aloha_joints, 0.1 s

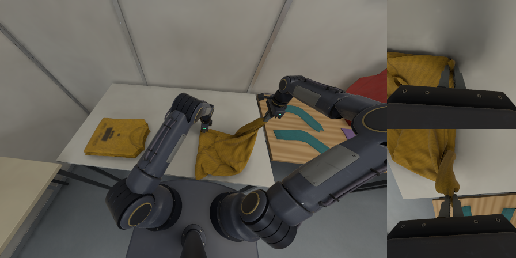R joints 30 35 28 82 -38 69 -81, 520 -345 239, 0 0 -100, 100 0 0, 5. L joints -32 80 -23 65 7 46 -70, 556 -19 20, 0 0 -100, 100 -1 0, 9. Torso joints 594. Base. Head 6 56. Camera 44 5 795, 55 6 -83, 10 -100 0
[-0.551, 1.390, -0.409, 1.127, 0.116, 0.803, -1.224, 0.08, 0.516, 0.606, 0.487, 1.423, -0.668, 1.207, -1.421, 0.05, 0.594, 0.000, 0.000, 0.000, 0.099, 0.979]

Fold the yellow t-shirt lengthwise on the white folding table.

[-0.553, 1.376, -0.410, 1.137, 0.113, 0.804, -1.225, 0.05, 0.517, 0.605, 0.488, 1.423, -0.667, 1.206, -1.423, 0.00, 0.594, 0.000, 0.000, 0.000, 0.100, 0.979]
